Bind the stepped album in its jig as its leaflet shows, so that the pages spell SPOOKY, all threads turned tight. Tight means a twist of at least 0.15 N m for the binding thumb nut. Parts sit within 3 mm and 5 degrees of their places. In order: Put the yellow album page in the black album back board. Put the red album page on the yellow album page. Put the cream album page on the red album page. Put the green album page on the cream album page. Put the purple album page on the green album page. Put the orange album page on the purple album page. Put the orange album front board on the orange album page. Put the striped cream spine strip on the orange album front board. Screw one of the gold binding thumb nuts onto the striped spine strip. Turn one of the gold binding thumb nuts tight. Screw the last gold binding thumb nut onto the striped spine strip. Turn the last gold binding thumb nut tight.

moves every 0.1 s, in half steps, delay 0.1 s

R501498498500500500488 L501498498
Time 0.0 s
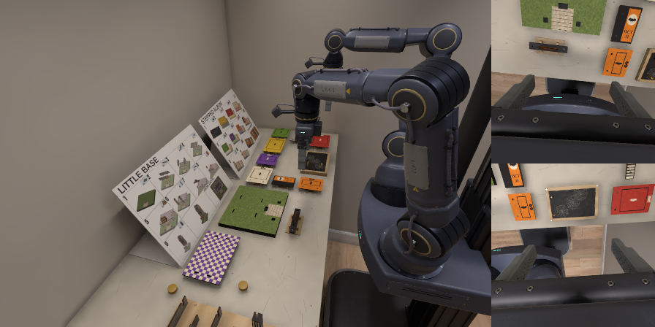C532 R578596503500600500529500596110e652539478 L542611431500600500529500596110e578539363

R496504501500504500500 L501492496
R487514507500512500500 L500480492
R473530517500526500500 L498460484
R455546527500540500500 L494438477
R444556534500550500500 L493428473
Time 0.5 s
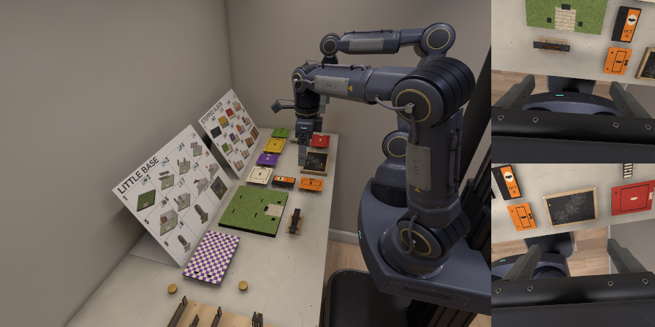C532 R574600506500600500542500591098e649539481 L541605429500600500529500596110e579539361

R439560537500552500500 L494434475
R439560537502552501500 L497452480
R439562537502554501500 L499468488
R439562535500554502500 L500482492
R437564538500556502500 L501492496
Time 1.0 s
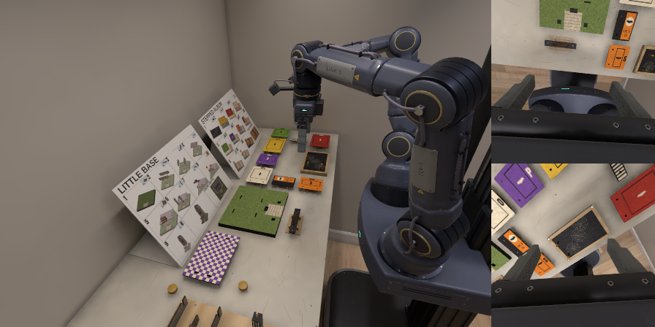C532 R557617516501600500580500560098e632542494 L540592424500600500529500596110e581538358

R437564538500556502500
R439562537500554502500
R439562537502554500500
R439560537502554500500
R439560537500554502500
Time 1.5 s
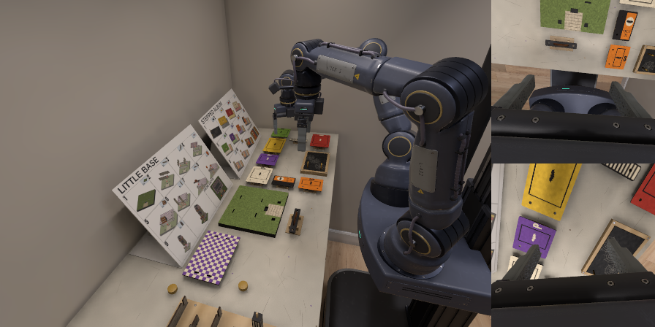C532 R539635527501600500599499512098e613551504 L540591424500600500529500596110e581538357

R439560537500554502500
R446562532502546501500
R459562524502536501500
R475550514500522502500
R491532506500510502500
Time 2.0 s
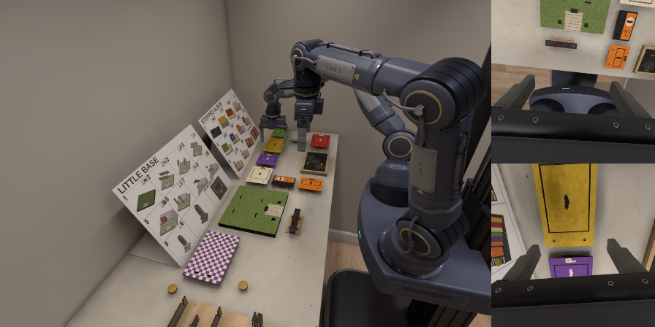C532 R525652536500600500596500471098e595564509 L540591424500600500529500596110e581538357

R498516500
R501504498
R501500498
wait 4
R503496497 L503498497
hold
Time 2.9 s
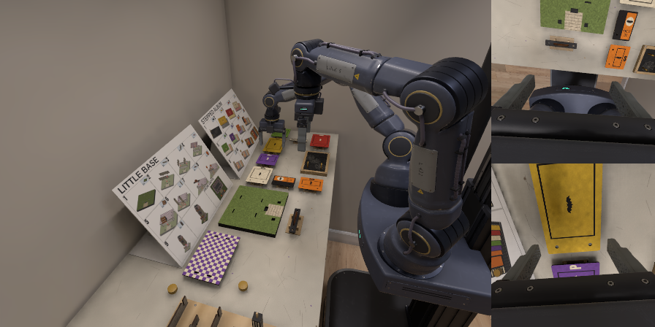C532 R525656536500600500595500469098e592566510 L540591424500600500529500596110e581538357

R501496498
hold
hold
R502512500e496512509
R500526502e493518512
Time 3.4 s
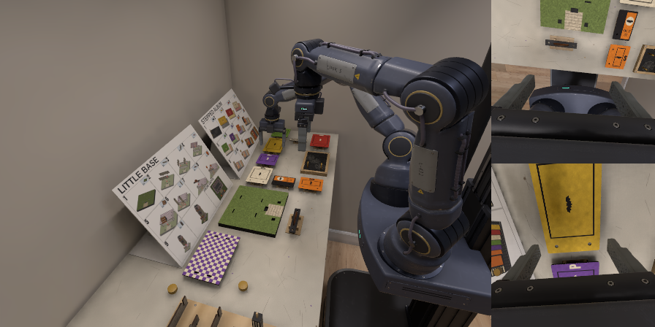C532 R525655536500600500595500469098e593566510 L540591424500600500529500596110e581538357

R500532502 L501498498
R502524500
R501512498
R501504498
hold
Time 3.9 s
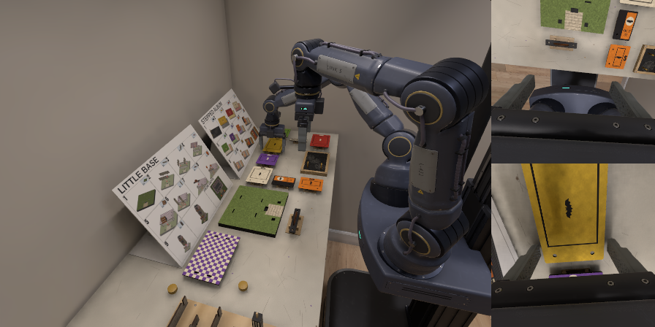C532 R525662536500600500595500469098e591569512 L540591424500600500529500596110e581538357

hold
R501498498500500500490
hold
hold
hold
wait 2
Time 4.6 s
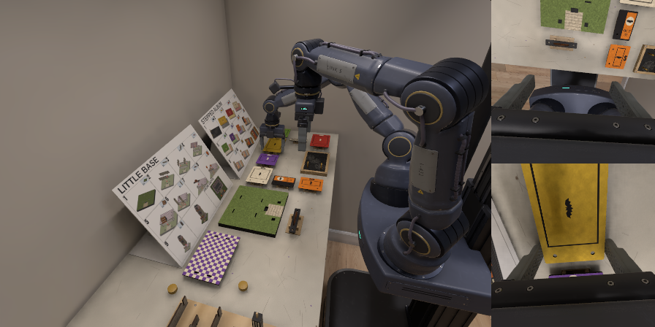C532 R525662536500600500595500469090e591569512 L540591424500600500529500596110e581538357

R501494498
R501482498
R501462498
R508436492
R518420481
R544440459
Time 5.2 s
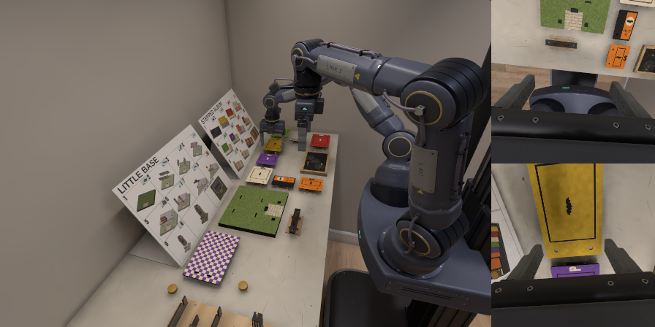C532 R525654536500600500595500469090e594565510 L540591424500600500529500596110e581538357

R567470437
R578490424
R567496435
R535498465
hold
